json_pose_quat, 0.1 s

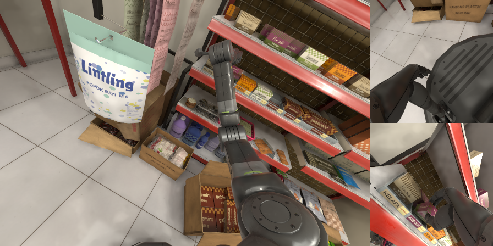R 529 -739 834, -17 -67 -73, 40 -72 57, 23, tips 16 30 123, 23 68 125, 6 68 124, -10 43 56, -22 42 51. L 170 131 304, -35 -13 -93, -91 28 31, 96, tips 15 12 123, 21 -106 124, 4 -106 125, -13 -107 122, -28 -104 102. Base. Head -48 29. Camera 287 -70 1048, 30 -65 -70, -66 -67 34
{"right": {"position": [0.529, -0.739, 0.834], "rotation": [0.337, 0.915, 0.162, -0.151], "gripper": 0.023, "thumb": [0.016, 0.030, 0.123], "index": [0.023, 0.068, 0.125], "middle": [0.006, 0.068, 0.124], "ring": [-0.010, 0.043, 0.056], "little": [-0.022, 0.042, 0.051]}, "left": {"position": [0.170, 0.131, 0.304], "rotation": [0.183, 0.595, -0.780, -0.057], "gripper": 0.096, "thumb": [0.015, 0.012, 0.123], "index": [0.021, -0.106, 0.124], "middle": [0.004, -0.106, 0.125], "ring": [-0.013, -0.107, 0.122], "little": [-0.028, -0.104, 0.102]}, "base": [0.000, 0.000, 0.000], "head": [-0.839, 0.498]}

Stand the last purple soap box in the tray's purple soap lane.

{"right": {"position": [0.535, -0.742, 0.830], "rotation": [0.278, 0.930, 0.174, -0.163], "gripper": 0.009, "thumb": [0.020, 0.065, 0.107], "index": [0.021, 0.048, 0.119], "middle": [0.006, 0.050, 0.117], "little": [-0.021, 0.042, 0.051]}}
